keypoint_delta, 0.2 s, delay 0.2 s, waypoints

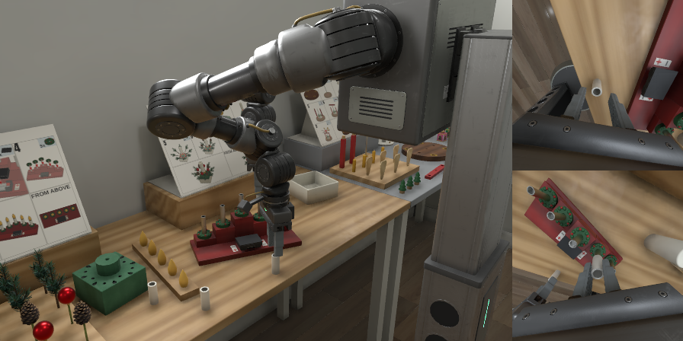R 1 496 1144, 0 100 0, 19 0 98, 19. L 38 575 961, 0 100 0, -28 0 96, 42. Base. Camera 1432, -1 36 93, 100 2 0

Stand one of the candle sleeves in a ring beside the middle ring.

R500543500504500518497500481 L500500500
